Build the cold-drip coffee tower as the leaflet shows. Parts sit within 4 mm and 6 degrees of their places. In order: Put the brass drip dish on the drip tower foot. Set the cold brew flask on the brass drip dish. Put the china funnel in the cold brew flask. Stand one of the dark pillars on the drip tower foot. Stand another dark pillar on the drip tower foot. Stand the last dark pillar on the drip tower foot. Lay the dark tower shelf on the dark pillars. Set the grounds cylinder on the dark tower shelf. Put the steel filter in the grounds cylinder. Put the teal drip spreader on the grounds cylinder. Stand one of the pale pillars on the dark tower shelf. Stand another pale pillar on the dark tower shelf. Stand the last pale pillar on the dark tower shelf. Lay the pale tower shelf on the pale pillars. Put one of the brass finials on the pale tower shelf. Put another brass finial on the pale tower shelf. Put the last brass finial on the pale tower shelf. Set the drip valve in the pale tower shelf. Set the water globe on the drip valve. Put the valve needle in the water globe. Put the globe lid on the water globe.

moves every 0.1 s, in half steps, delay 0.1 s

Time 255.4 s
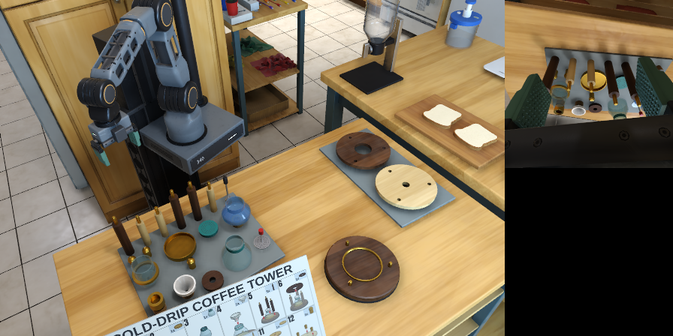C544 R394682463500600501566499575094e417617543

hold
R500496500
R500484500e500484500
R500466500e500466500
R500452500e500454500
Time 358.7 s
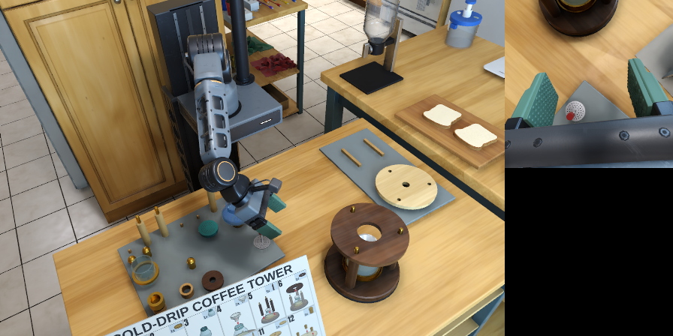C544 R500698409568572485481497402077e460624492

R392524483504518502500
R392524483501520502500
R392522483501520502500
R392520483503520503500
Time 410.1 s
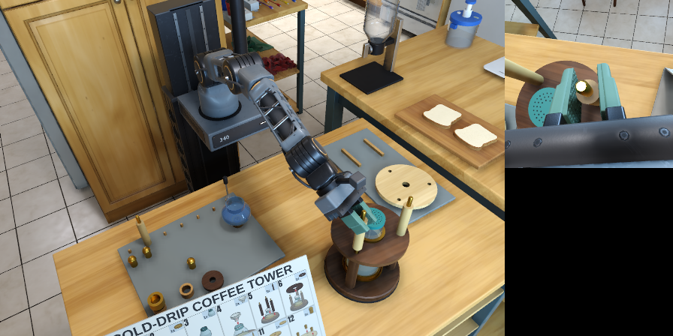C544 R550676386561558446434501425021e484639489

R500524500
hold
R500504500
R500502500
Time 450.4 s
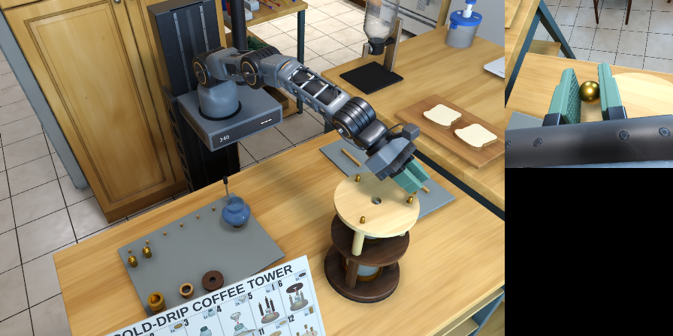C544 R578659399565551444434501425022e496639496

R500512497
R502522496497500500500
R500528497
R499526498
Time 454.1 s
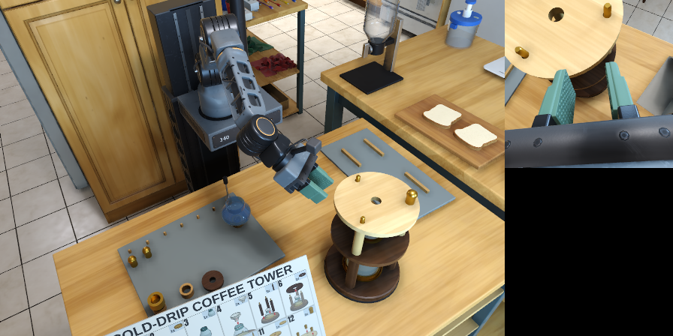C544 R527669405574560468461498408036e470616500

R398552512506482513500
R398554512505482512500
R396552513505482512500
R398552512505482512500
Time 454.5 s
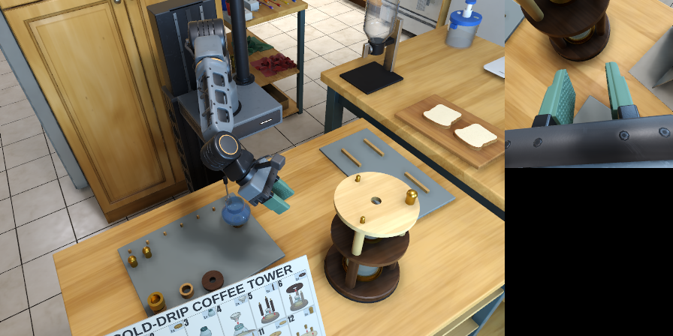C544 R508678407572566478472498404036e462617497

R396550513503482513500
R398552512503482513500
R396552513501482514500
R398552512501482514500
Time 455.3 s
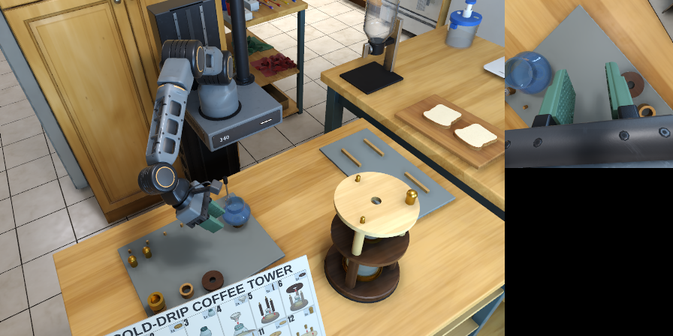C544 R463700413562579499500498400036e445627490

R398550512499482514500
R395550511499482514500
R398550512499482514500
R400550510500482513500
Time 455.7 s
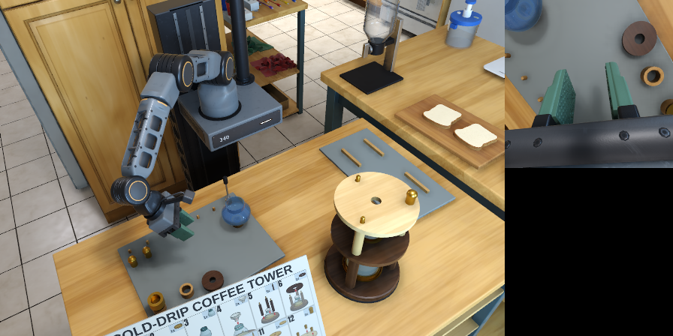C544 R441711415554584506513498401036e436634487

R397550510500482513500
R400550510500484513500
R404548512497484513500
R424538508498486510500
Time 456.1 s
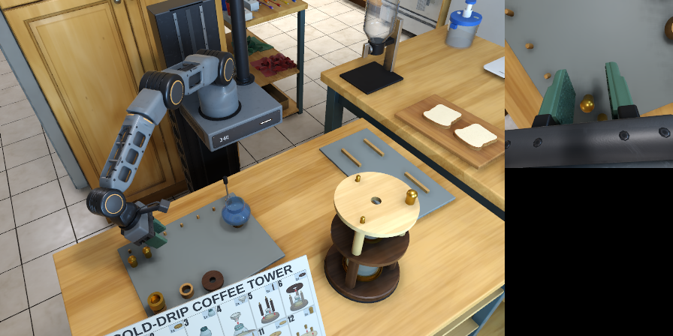C544 R422720417546588511524500403036e428646485

R445526506499490508500
R471514503
hold
R500500500500500500500
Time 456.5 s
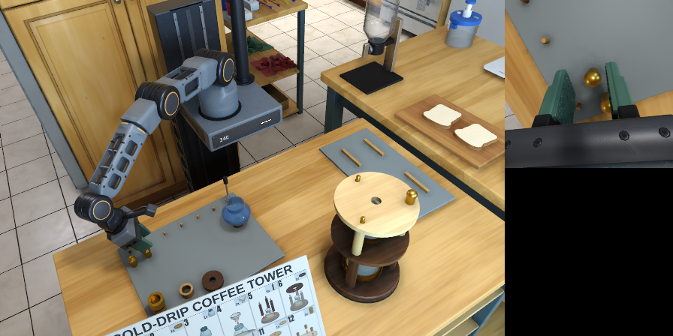C544 R410726419540590514531500405036e423654485

R502498499
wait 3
R500516500
R502534499
R502546499
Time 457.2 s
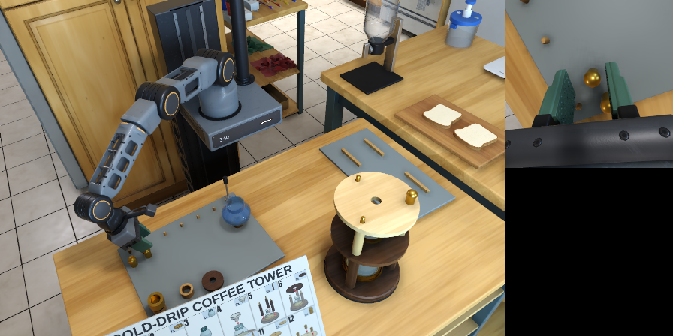C544 R410727418540590514531500405036e423655485

R500546500
R500540500
R500530500
R500516500
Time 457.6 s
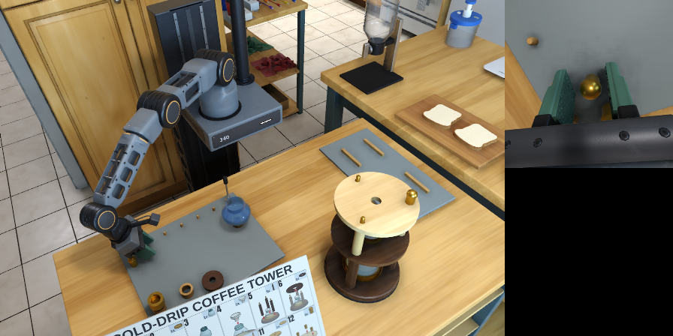C544 R410736418541590514531500405036e423661484

hold
hold
R500500500500500500464
hold
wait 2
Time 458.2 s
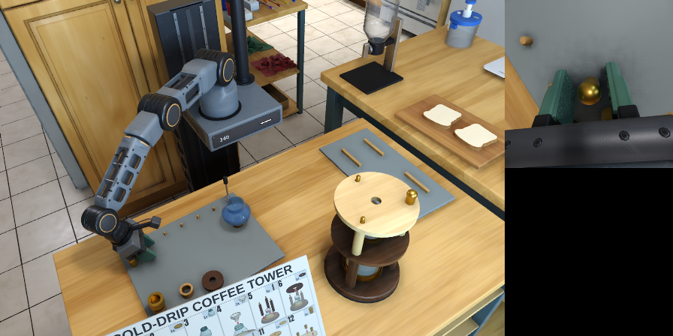C544 R410738418541590514531500405036e423663484

hold
hold
hold
hold
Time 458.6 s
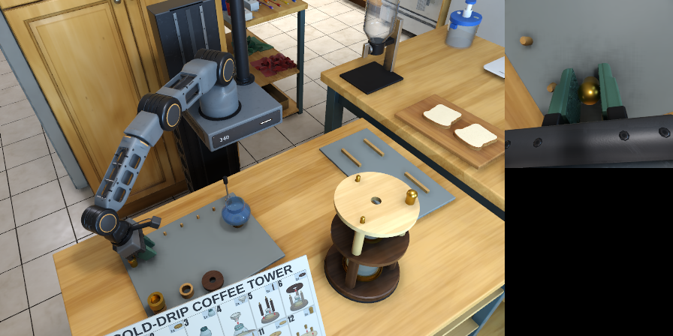C544 R410738418541590514531500405023e423663484

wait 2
R504478499
R514456499500502500500
R543442498500506500500
R572440500500512500500
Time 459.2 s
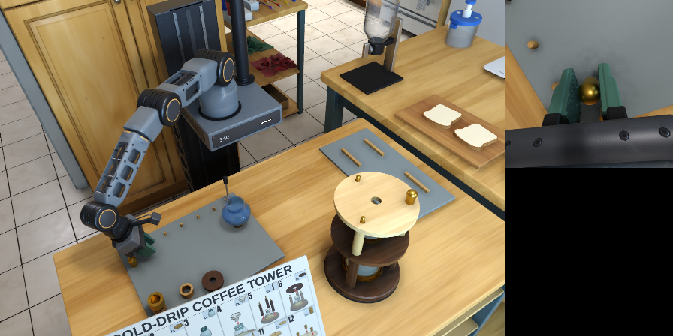C544 R411734418541590513531500405022e423659484

R591442500500516500500
R598442499500516500500
R599444501500516500500
R600444498500518500500
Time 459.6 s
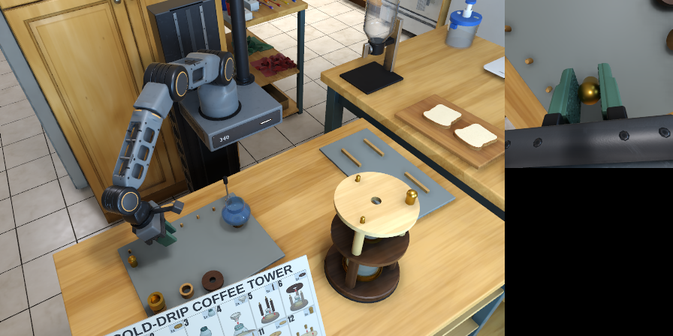C544 R431721418541591509520500402022e432640486

R600446498502518499500
R601446500502516499500
R601446500500516500500
R599444501499518498500
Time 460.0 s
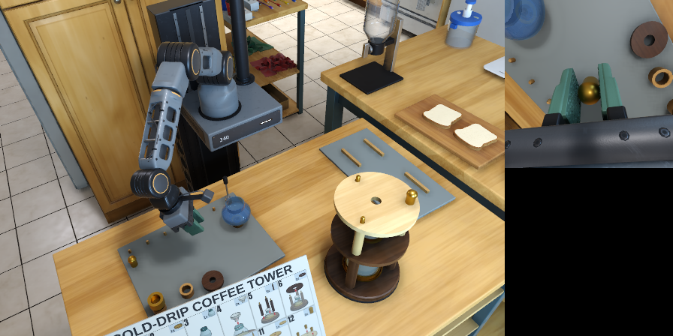C544 R452710418542591504507501400022e442628490

R599444501499518498500
R598444499500516500500
R601444500500516500500
R601444500502516499500
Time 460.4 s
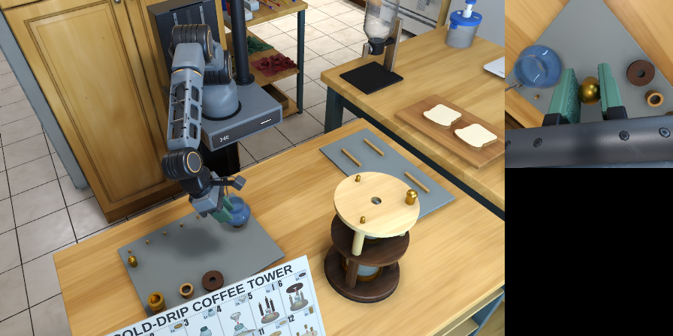C544 R472698418542591498495500400022e452619495

R599446501502518499500
R600444498500518500500
R601446500499516498500
R599446501499516498500
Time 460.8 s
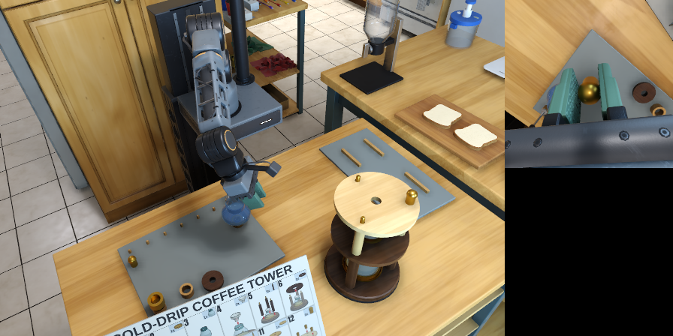C544 R493687418541591493482501402022e461614500

R598446499500516500500
R599444501500518500500
R601444500500518500500
R599446501500518500500
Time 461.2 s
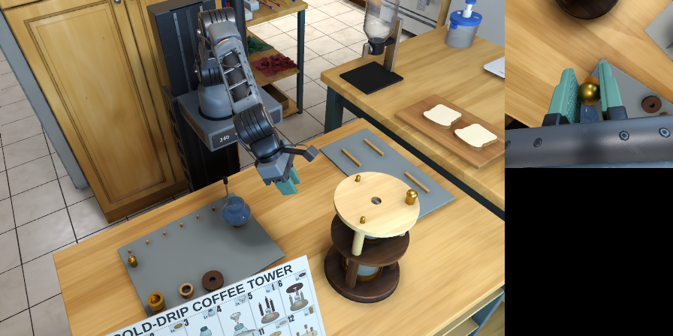C544 R514676418540591488471501404022e469613503

R599446501500516500500
R598446499499516498500
R599446501500516497500
R597450501502518499500
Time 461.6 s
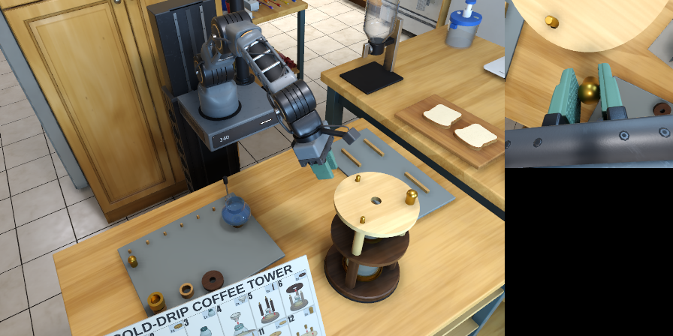C544 R534664418538591483459500409022e478616503

R587464501500516500500
R571484501499514498500
R543510498499510498500
R517526499500506500500
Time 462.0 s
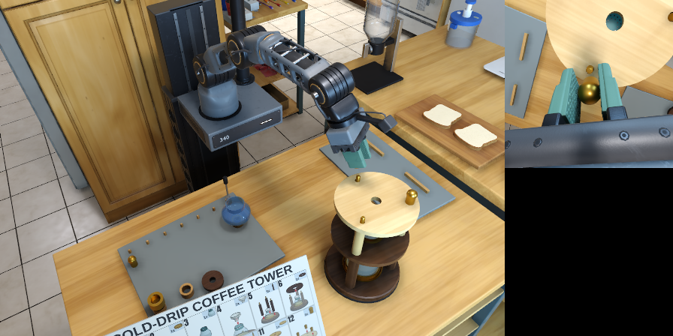C544 R551658418536591480450501414022e488626500

R504522499
hold
hold
hold
R499512498
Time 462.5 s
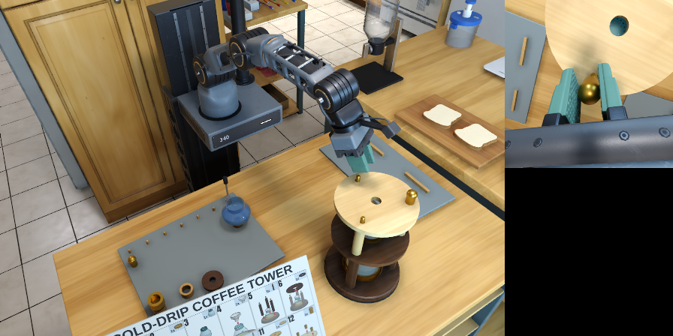C544 R552662418536591479448501414022e490627499

R497524497
R497528497
R499524498
R501522502
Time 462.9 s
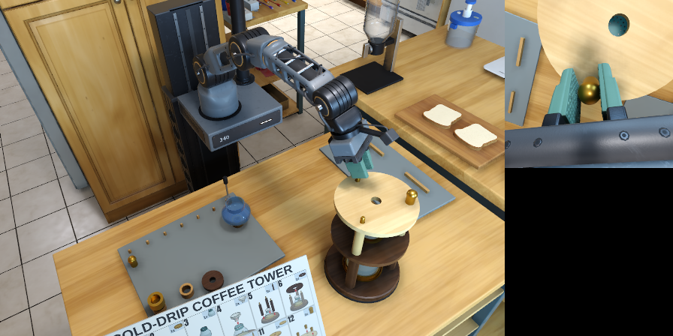C544 R552666418536591479448501414022e489627499

R501522502
R500516500
hold
hold
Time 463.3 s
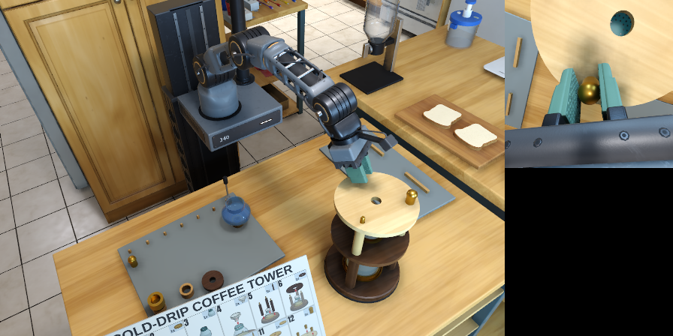C544 R552670418536591479448501414022e489626500

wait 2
R500502500500502500514
hold
R500502500500500500500
hold
R500500500
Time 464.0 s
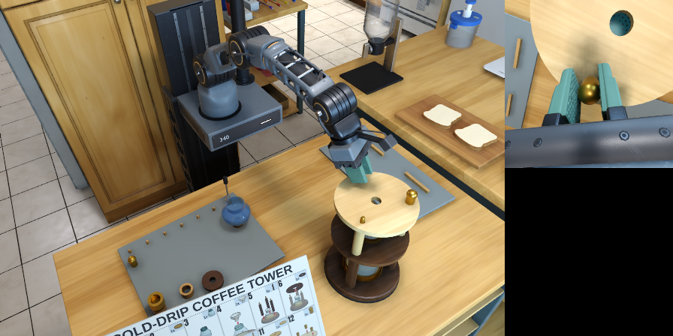C544 R552670418536591479448500415022e489626500

hold
hold
hold
R500476500
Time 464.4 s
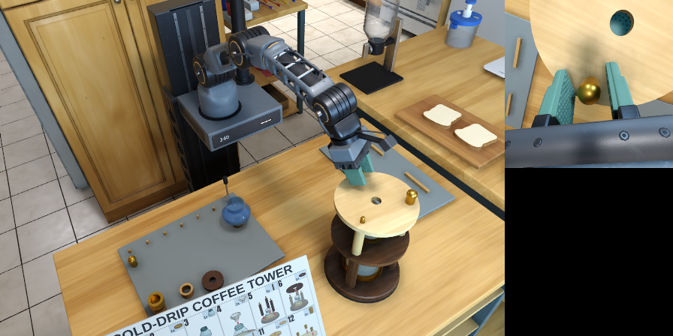C544 R552670418536591479448501415036e489626500

R497452500500500500506
R489434499499502498500
R477440498
R451472494496504495500
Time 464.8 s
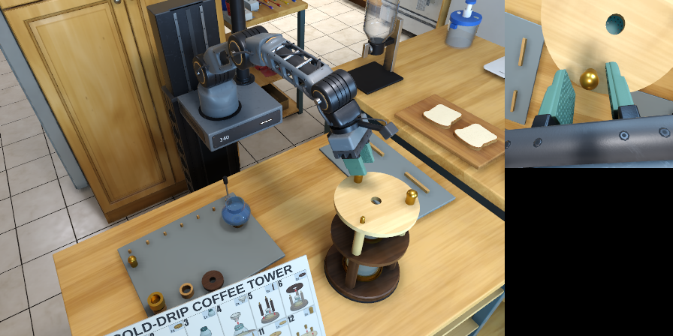C544 R551662418536591478448501415036e489626500

R424514493495504494500
R404538494494506492500
R400544495492506494500
R400546495492508494500
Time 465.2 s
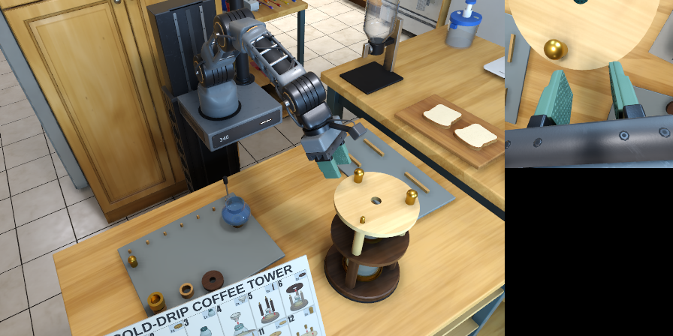C544 R535663416539588473444500417042e480616505

R398546493494508492500
R400546492495506494500
R401546493495506494500
R401546493494506492500
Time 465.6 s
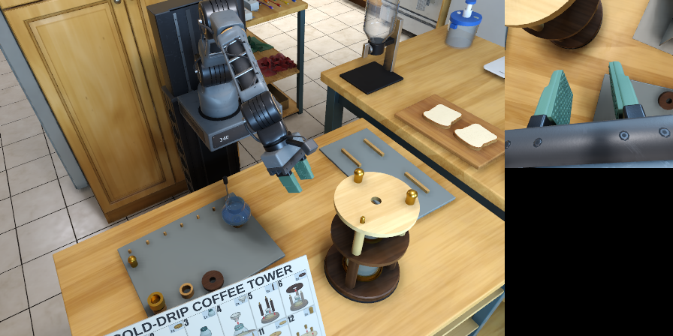C544 R517672415542585468441499419042e470608509

R398546493494506492500
R400546492495506494500
R401548493495508494500
R401546493492508494500
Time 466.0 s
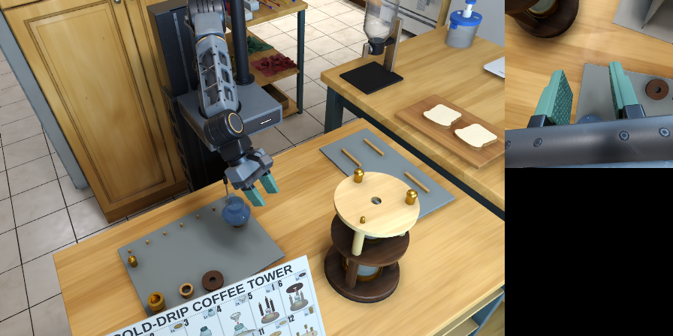C544 R494682414546580462437499423042e462607509

R400546495492506494500
R401546493494506492500
R400546492494506492500
R401546493494506492500
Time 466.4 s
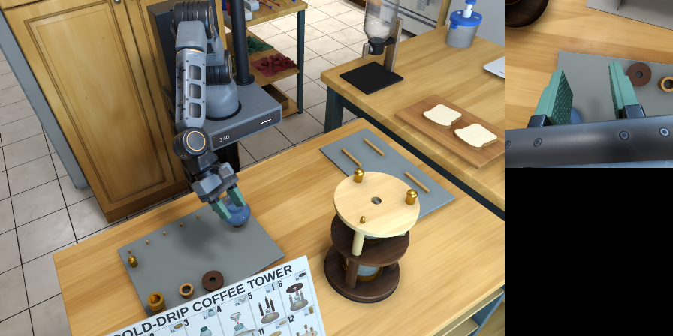C544 R473692412548575455433499426042e453608507

R400546495493506495500
R401546493493506495500
R401544493494506492500
R398546493494508492500
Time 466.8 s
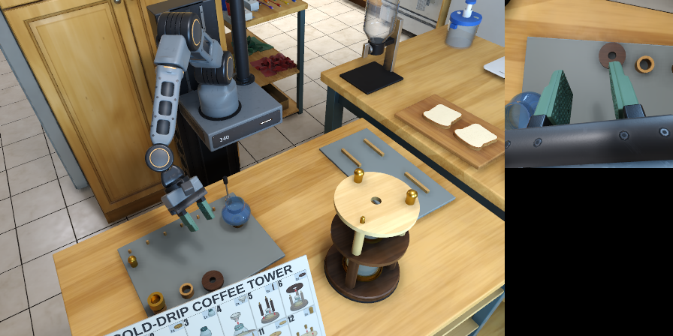C544 R452701411549571450430498429042e444613502

R400546495494508492500
R401546493494506492500
R401544493494506492500
R400546495492508494500
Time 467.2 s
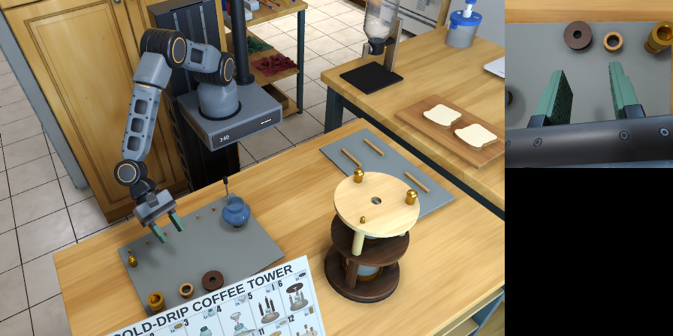C544 R434709410551566445427500432042e432622497

R401544496492508494500
R402544495494506492500
R407542494495506494500
R427536496496506495500
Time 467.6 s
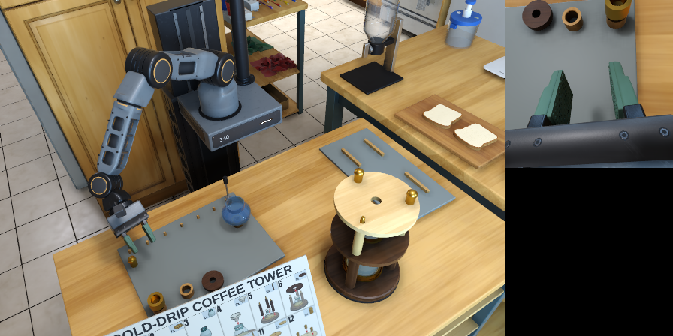C544 R411720409552560439423501436042e420634495

R446524498496504495500
R472512497
hold
hold
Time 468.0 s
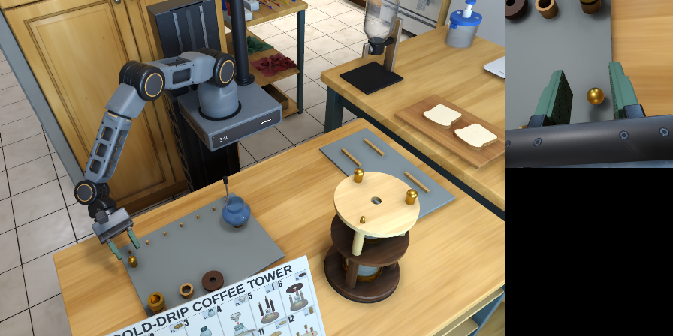C544 R401724408552557436422502438042e413643494

hold
hold
R500514500
R502530499
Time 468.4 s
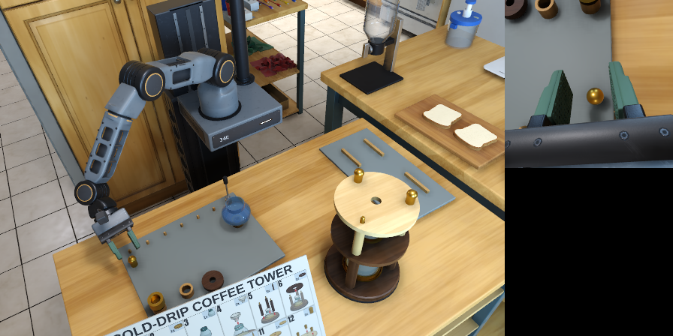C544 R401724408552557436422501438042e413643494

R502542499
R502542499
R500536500
R500528500
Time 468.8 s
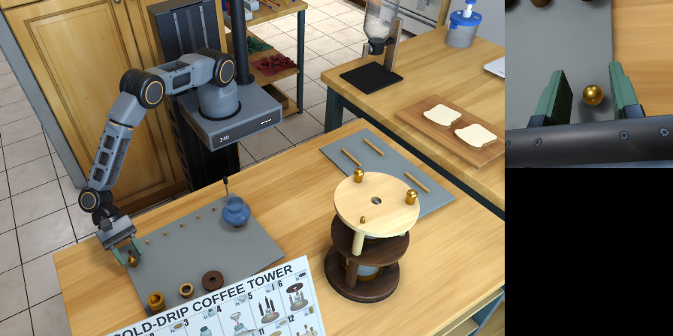C544 R402732408552557436422501438042e412648493

R500516500
hold
hold
R500500500500502500460
R500500500500502500460
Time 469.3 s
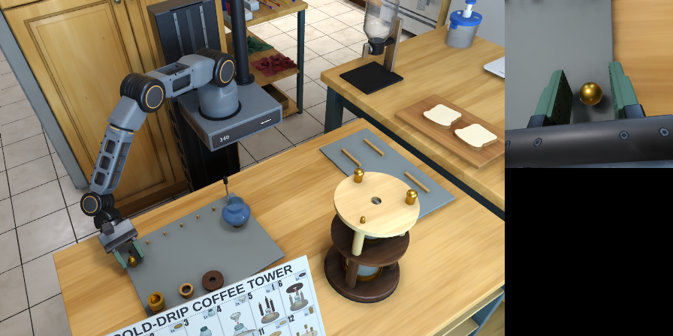C544 R402735408552557436422501438042e412651492

R500498500500500500460
hold
R500500500500500500461
hold
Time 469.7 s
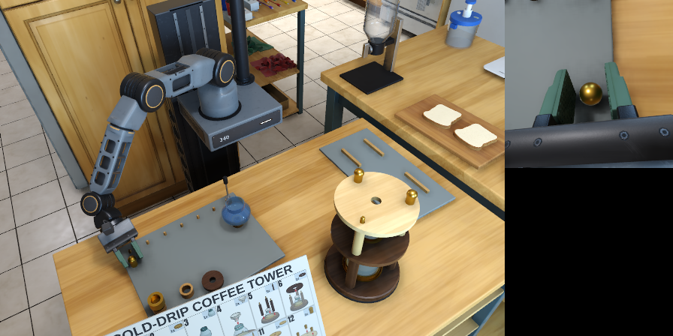C544 R402735408552557436422501438035e412651492

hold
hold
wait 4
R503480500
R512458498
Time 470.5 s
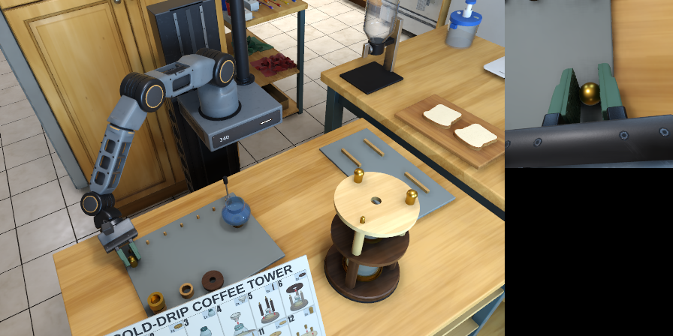C544 R401735408551557436421501438022e412651492

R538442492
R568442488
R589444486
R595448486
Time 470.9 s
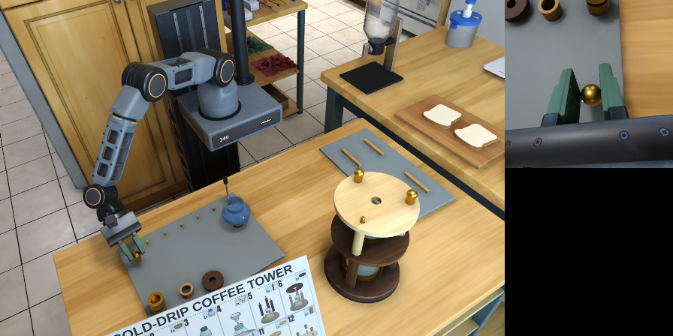C544 R409725406551557436421501438024e416641493

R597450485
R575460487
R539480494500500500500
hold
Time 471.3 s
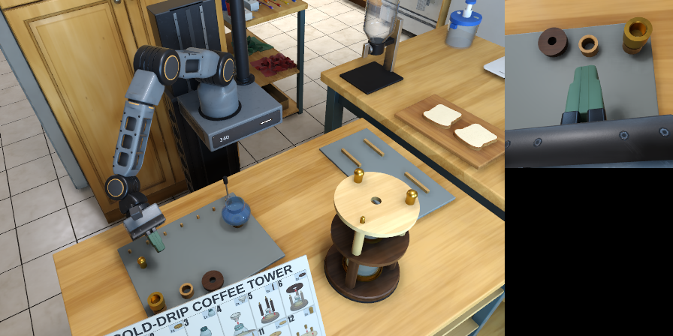C544 R427716404551557436421501438000e427631493

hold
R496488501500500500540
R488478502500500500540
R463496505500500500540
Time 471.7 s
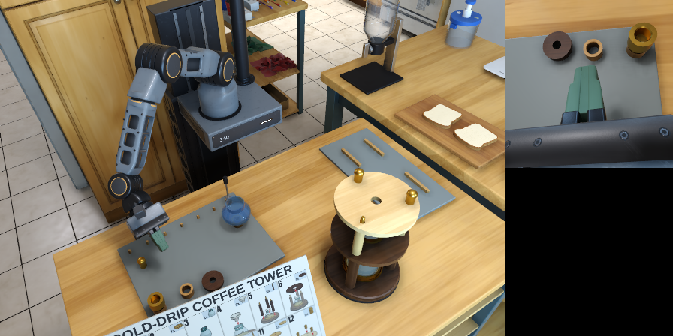C544 R428714404551557436421501438000e428629493

R438526507500500500540
R424548508500498500534
R425550510
R438542510
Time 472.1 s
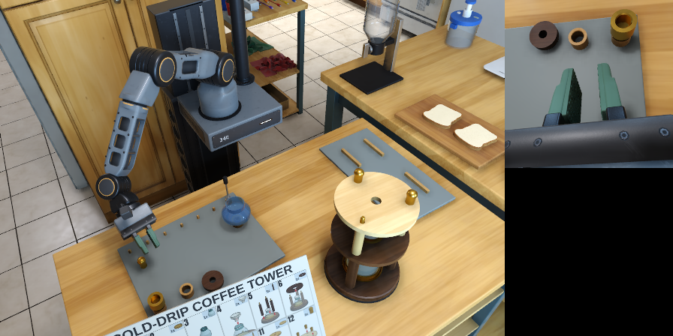C544 R420716405551557436421501438022e422634493

R457528504
R478514502
R493506501
hold
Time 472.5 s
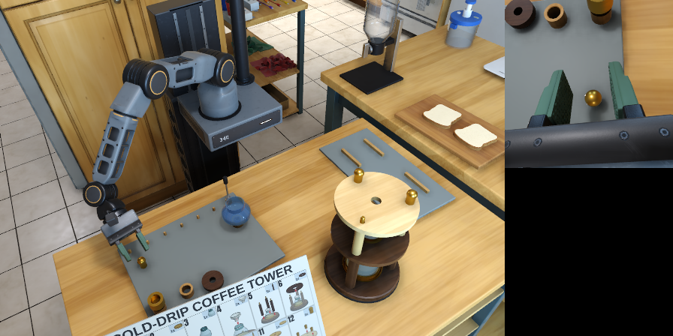C544 R408724406552557436422501438042e416641493

hold
R501514502
R504530502
R505542503
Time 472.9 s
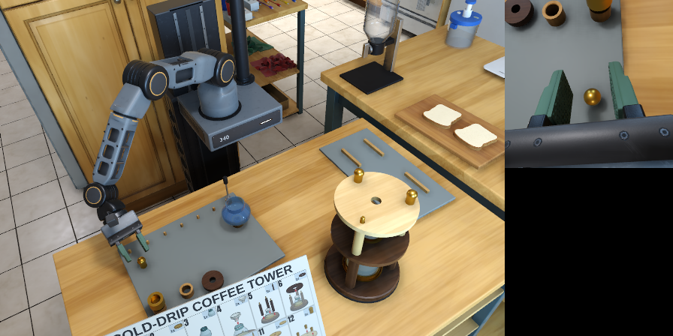C544 R408726406552557436422501438042e416642493

R503542503
R501538502
R500528500
R501516502
